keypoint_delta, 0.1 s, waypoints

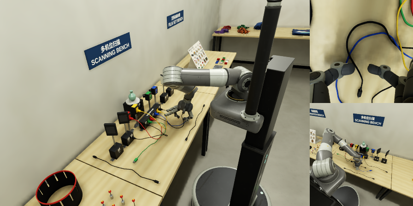R 133 931 1246, -24 97 9, -91 -26 32, 27, tips 0 -26 157, 30 121 160, 0 24 160, -30 122 160. Base. Camera 956, -4 52 85, 100 8 0

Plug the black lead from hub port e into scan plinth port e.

R500488500496499501504501498t500500500i500503497m500500500r500503497 B500500500
